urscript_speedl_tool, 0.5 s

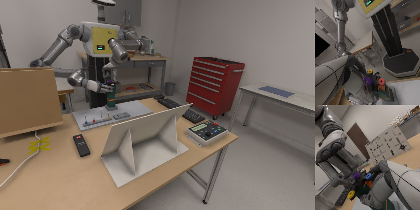R -305 377 1050, 76 31 57, 60 0 -80, 39, tips 14 22 134, 26 77 136, 7 78 135, -11 47 60. L -302 330 1055, 0 100 0, 88 0 -48, 12, tips 16 -31 122, 18 -70 124, 7 -48 69, -11 -46 62. Base. Camera 557, 4 42 91, 100 -10 0

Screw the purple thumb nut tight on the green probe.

speedl(in_tool([0.000, 0.000, 0.000, 0.00, 0.00, 0.00]), a=5) # right
rq_move(196) # right
set_thumb([0.000, 0.000, 0.000]) # right
set_index([0.000, 0.000, 0.000]) # right
set_middle([0.000, 0.000, 0.000]) # right
set_ring([0.000, 0.000, 0.000]) # right
speedl(in_tool([-0.001, -0.001, 0.001, 0.00, 0.01, -0.74]), a=5) # left
rq_move(221) # left
set_thumb([0.000, 0.011, 0.002]) # left
set_index([-0.001, -0.010, 0.003]) # left
set_middle([0.000, 0.000, 0.000]) # left
set_ring([0.000, 0.000, 0.000]) # left
set_base([0.000, 0.000, 0.000])
